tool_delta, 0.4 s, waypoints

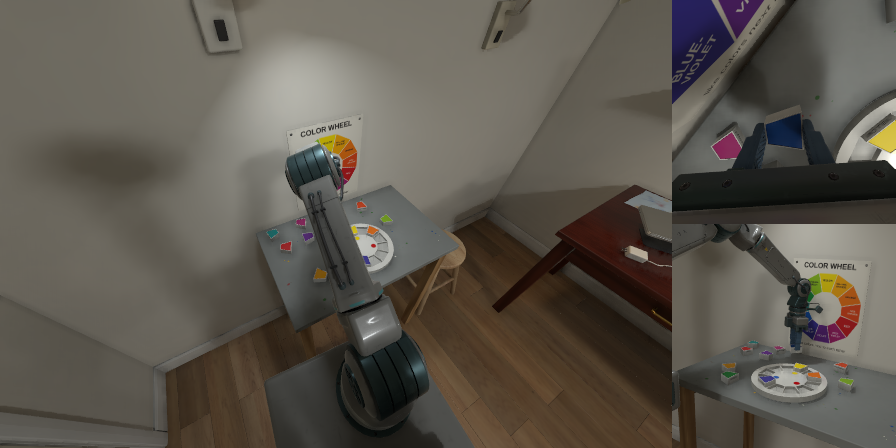R -56 690 721, 0 100 0, 97 0 -25, 40. Base. Camera 750, 0 72 69, 100 0 0

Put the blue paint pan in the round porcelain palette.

R439561486500500579494 B500500500
